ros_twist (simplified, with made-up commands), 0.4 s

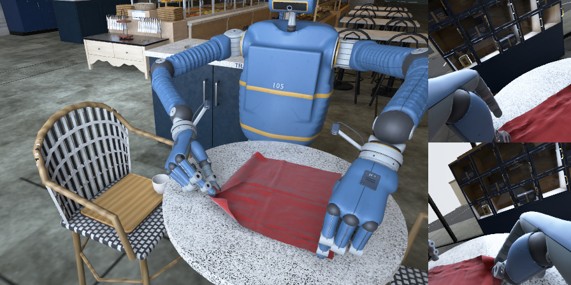R 913 24 790, 18 81 -57, 98 -14 11, 0, tips 26 64 199, 30 88 200, 11 72 101, -19 69 90. L 979 368 791, 9 -16 -98, -99 7 -10, 21, tips 27 -42 198, 28 -108 200, 11 -70 120, -18 -65 106. Camera 1571 354 1345, -79 -39 -48, -45 90 1

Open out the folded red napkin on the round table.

right_twist: {linear: {x: 0.001, y: 0.000, z: -0.001}, angular: {x: 0.00, y: 0.00, z: 0.00}}
right_gripper: {position: 0.000}
right_thumb: {thumb_x: 0.000, thumb_y: 0.000, thumb_z: 0.000}
right_index: {index_x: 0.000, index_y: 0.000, index_z: 0.000}
right_middle: {middle_x: 0.000, middle_y: 0.000, middle_z: 0.000}
right_ring: {ring_x: 0.000, ring_y: 0.000, ring_z: 0.000}
left_twist: {linear: {x: -0.021, y: -0.048, z: 0.142}, angular: {x: 0.00, y: -0.19, z: -0.11}}
left_gripper: {position: 0.021}
left_thumb: {thumb_x: 0.000, thumb_y: 0.000, thumb_z: 0.000}
left_index: {index_x: 0.000, index_y: 0.000, index_z: 0.000}
left_middle: {middle_x: 0.000, middle_y: 0.000, middle_z: 0.000}
left_ring: {ring_x: 0.000, ring_y: 0.000, ring_z: 0.000}
